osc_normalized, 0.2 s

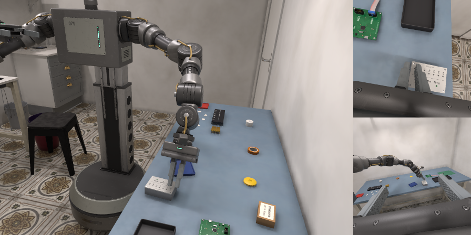R 435 -72 439, 16 98 -7, 98 -15 11, 110. L 664 604 56, 57 -5 -82, -9 -100 0, 13. Camera 1260 738 549, -89 -20 -40, -24 97 4

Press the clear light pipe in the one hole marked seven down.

[0.000, 0.000, 0.000, 0.000, 0.000, 0.000, -1.00, 0.003, -0.001, -0.031, 0.005, 0.035, -0.001, 0.77]
